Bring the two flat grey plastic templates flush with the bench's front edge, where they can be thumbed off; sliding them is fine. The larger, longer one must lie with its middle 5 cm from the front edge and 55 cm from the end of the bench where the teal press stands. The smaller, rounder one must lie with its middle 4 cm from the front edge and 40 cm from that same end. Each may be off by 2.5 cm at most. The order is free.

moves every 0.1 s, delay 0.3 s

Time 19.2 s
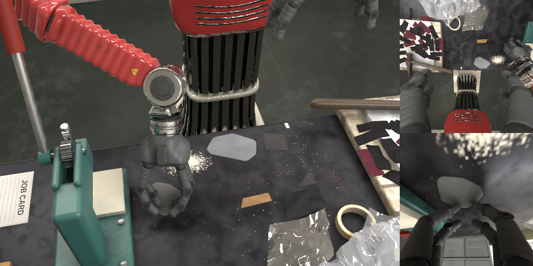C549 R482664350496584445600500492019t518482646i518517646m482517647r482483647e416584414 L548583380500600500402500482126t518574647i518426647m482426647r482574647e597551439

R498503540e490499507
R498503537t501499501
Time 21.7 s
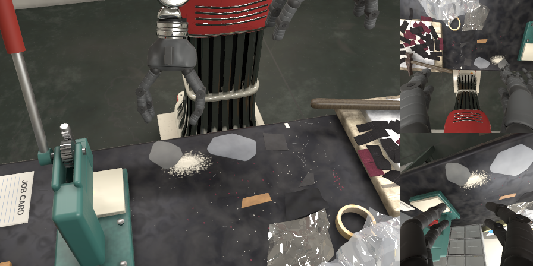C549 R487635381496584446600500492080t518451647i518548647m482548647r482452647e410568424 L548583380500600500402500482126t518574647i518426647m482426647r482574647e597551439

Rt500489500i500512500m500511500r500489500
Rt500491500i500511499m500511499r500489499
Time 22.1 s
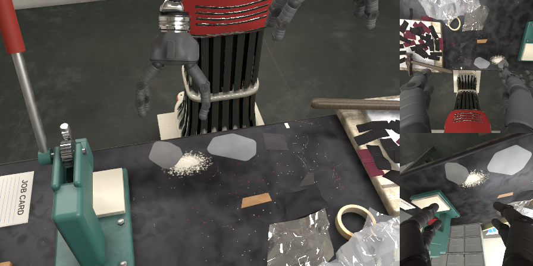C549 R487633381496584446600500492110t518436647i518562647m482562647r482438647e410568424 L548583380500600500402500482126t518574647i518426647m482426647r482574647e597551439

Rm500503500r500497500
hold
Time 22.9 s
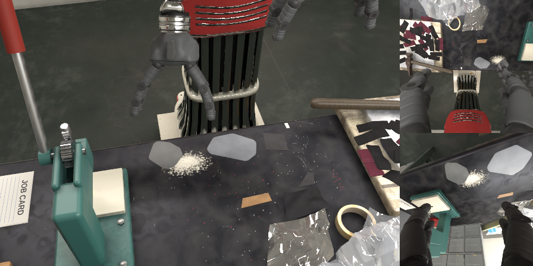C549 R487633381496584446600500492126t518425647i518574647m482574647r482426647e410568424 L548583380500600500402500482126t518574647i518426647m482426647r482574647e597551439

hold
hold
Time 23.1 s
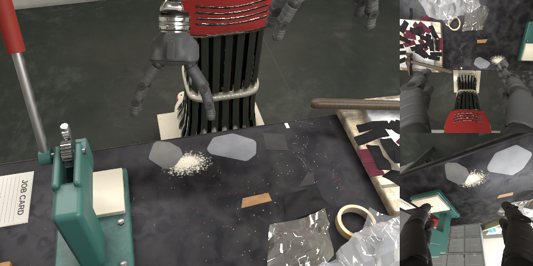C549 R487633381496584446600500492126t518425647i518574647m482574647r482426647e410568424 L548583380500600500402500482126t518574647i518426647m482426647r482574647e597551439

hold
hold
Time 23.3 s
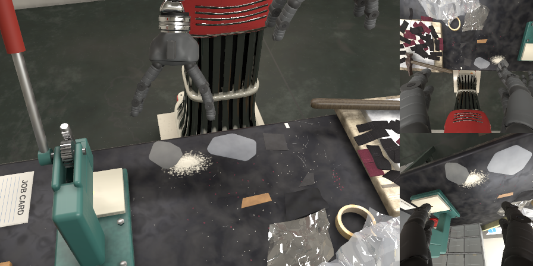C549 R487633381496584446600500492126t518425647i518574647m482574647r482426647e410568424 L548583380500600500402500482126t518574647i518426647m482426647r482574647e597551439

done
